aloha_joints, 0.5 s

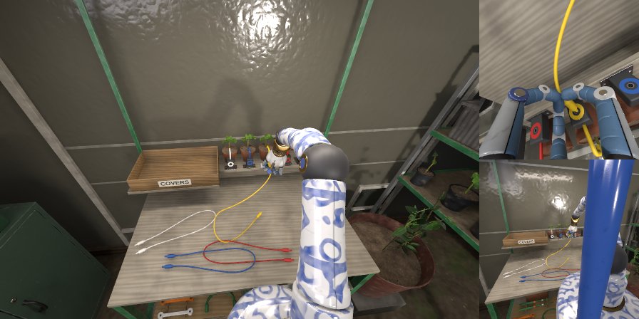R joints 17 43 12 74 -4 46 -34, 689 -86 191, 31 3 -95, 84 45 29, 0, tips 0 -5 132, 9 7 133, -6 3 133. Torso joints 578. Base. Camera 26 142 795, 78 -8 -62, -10 -99 0
[0.291, 0.749, 0.202, 1.291, -0.076, 0.810, -0.595, 0.00, 0.000, -0.005, 0.132, 0.009, 0.007, 0.133, -0.006, 0.003, 0.133, 0.578, 0.000, 0.000, 0.000]

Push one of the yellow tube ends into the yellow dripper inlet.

[0.316, 0.701, 0.221, 1.389, -0.058, 0.658, -0.609, 0.18, 0.000, 0.017, 0.112, -0.017, -0.010, 0.102, 0.023, -0.014, 0.098, 0.578, 0.000, 0.000, 0.000]
